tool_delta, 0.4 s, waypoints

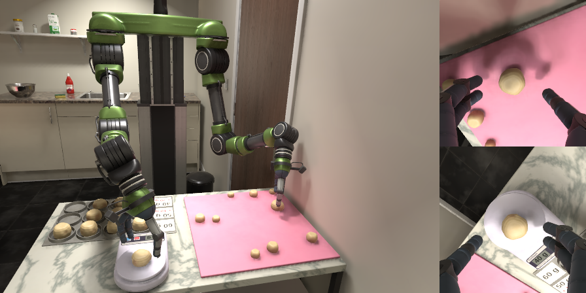R -181 462 583, 0 100 0, -85 0 53, 88, tips 0 -53 145, 12 52 146, -12 52 147. L 243 498 926, 0 100 0, -22 0 -98, 87, tips 0 53 145, 12 -52 147, -12 -52 146. Base. Camera 563, 1 32 95, 100 -4 0

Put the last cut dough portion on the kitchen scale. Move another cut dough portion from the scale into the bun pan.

R501502517500500500484t500510500i500489500m500490500 L499501517500499500483t500490500i500510500m500511500 B500500500
